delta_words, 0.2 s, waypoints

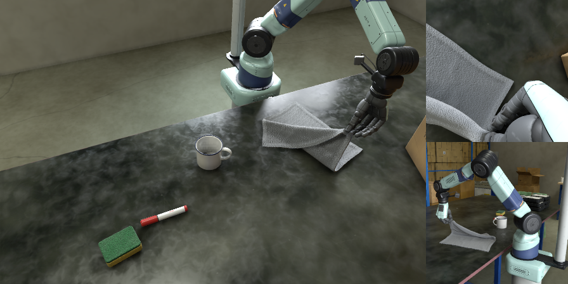R 426 677 709, -57 74 -35, 63 67 39, 0, tips 14 36 126, 18 50 125, 4 48 125, -13 47 121, -27 49 109. Camera 803, 0 72 70, 100 0 0

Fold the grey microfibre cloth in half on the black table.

R right 23 down 14 away 9 ccw 2 tipleft 1t503526490i501487495m501496498r500500500l500501500
